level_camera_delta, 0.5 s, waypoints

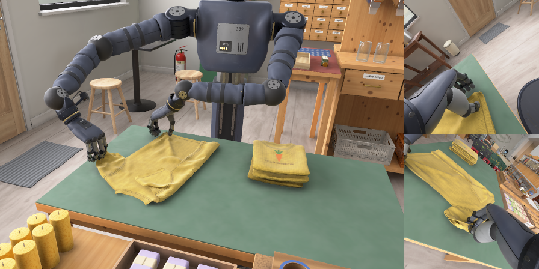R -330 545 972, 7 100 2, 92 -6 -39, 0, tips 15 52 120, 27 58 126, 5 52 123, -12 50 122, -28 52 109. L -134 563 1211, 6 100 7, 95 -3 -32, 35, tips 15 -22 124, 21 -72 125, 4 -72 125, -12 -72 122, -28 -74 109. Base. Camera 583, 1 43 91, 100 -3 0

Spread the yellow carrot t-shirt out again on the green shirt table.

R501499500t503521487i493479491m500496498r500501500l500500500 L501504500500500500485t500492499i500507500m500505500r500507500l500507500 B500500500
